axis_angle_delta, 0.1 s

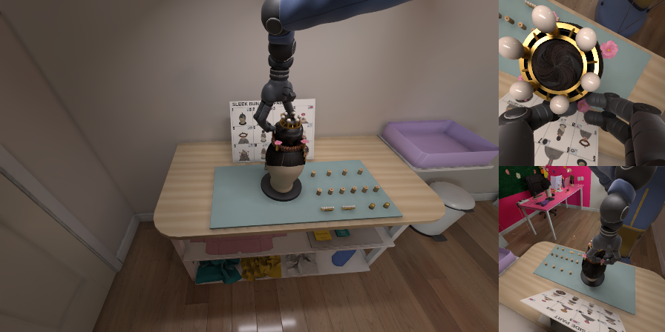R 786 53 277, -5 1 -100, -59 81 3, 10, tips 0 -19 159, 15 14 160, -15 14 160. Base. Camera 138 14 657, 73 15 -66, 20 -98 0

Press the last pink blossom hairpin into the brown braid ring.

position: 0.1 0.0 -0.2; rotation: -0.17 -0.98 0.07 0.1; gripper: 0.0; thumb: 0.0 0.3 -0.2; index: 0.0 -0.1 0.0; middle: 0.0 -0.2 -0.1
base: 0.0 0.0 0.0
